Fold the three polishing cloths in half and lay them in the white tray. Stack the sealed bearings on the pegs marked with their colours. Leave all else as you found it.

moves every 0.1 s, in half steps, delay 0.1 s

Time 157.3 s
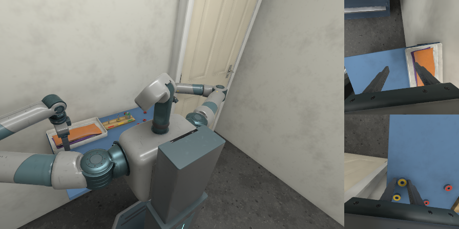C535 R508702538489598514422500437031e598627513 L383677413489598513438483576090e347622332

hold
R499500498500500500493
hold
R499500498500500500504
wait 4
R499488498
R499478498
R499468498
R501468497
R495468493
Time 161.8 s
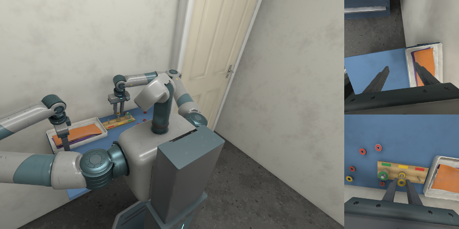C535 R430685498489598514422500437031e517615521 L383677413489598513438483576090e347622332

R503506501
R503506501
R503508501
R502508499
R502512499
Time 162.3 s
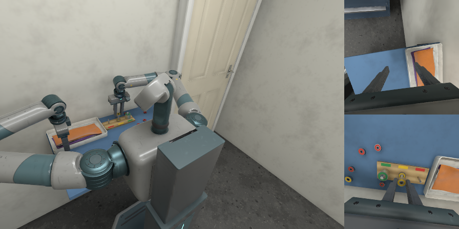C535 R430686498489599513422500437031e516615521 L383677413489598513438483576090e347622332

R503514501
R503514501
R503512501
R501514502
R501514502
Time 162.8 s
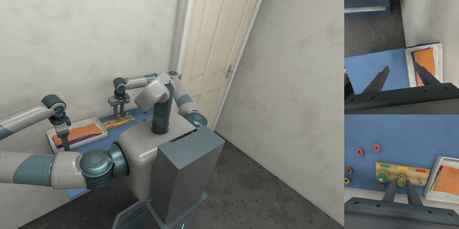C535 R430689498489599513422500437031e516617521 L383677413489599513438483576090e347622332

R501516502
R501516502e497502499
R501516502e497502499
R501514502e496508500
R501514502e498510501
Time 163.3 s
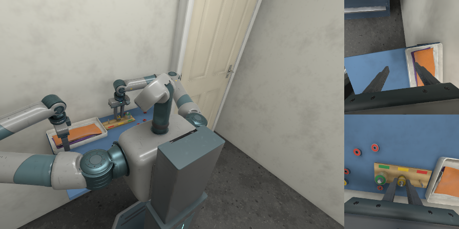C535 R430693498489599513422500437031e516618521 L383678413489599513438483576090e347622332

R501514502e498510501
R501514502e498514501
R501508502e498512501
R501504502e498508501
Re500500500
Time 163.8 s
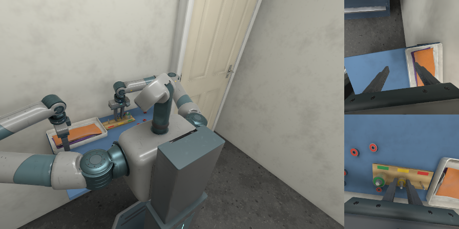C535 R430696498489599513422500437031e516620521 L383677413489598513438483576090e347622332

hold
hold
hold
R501500502501500502514
R501500502501500502513
